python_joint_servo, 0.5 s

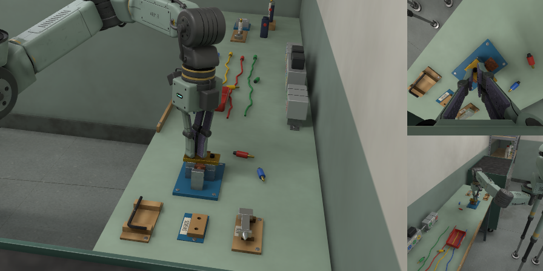R joints -61 109 78 114 -112 -92 -7, 653 3 74, 0 0 -100, 74 67 0, 8. Torso joints 570. Base. Camera 691 -896 543, -2 90 -44, 100 5 6
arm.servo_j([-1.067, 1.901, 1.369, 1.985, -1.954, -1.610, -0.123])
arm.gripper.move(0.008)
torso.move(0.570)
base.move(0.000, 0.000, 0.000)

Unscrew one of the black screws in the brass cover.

arm.servo_j([-1.083, 1.910, 1.374, 1.978, -1.962, -1.604, -1.256])
arm.gripper.move(0.005)
torso.move(0.569)
